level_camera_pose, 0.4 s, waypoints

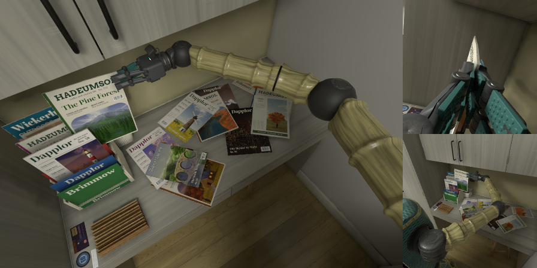R -297 453 523, -86 -1 -51, -51 4 86, 3. Base. Camera 909, -6 83 56, 100 7 0
R426613381414499449449504586003 B500500500

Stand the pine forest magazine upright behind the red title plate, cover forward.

R396608362414494450449504586000
